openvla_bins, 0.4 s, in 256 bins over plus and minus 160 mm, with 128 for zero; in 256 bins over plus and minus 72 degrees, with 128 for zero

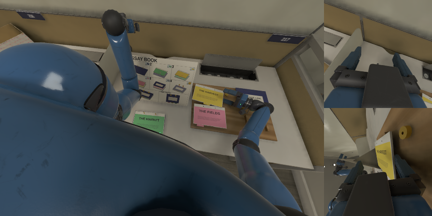R 425 -84 739, -76 -40 51, 27 52 81, 94. L -179 -421 572, -4 -54 84, 100 -4 2, 94. Base. Head 32 65. Camera 1457, 0 -42 -91

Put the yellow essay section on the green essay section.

127 121 115 128 128 128 109 128 128 128 128 128 128 255 128 128 128 128 128
